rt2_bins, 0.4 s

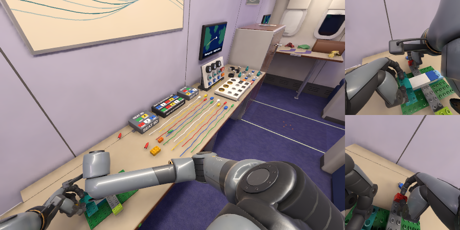R 561 -1 823, 3 8 -100, 100 -8 2, 3, tips 17 31 107, 25 57 109, 6 45 63, -14 42 57. L 462 66 859, -7 -50 -86, -99 -10 13, 7, tips 16 -28 109, 25 -61 108, 6 -44 75, -13 -40 66. Base. Head -38 38. Camera 115 -54 1389, 62 -49 -61, -62 -79 0

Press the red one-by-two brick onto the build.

0 127 128 124 128 128 128 255 128 128 128 128 128 128 128 128 128 128 128 128 128 128 128 128 128 128 255 130 121 125 128 135 124 128 128 126 128 128 125 128 128 128 128 128
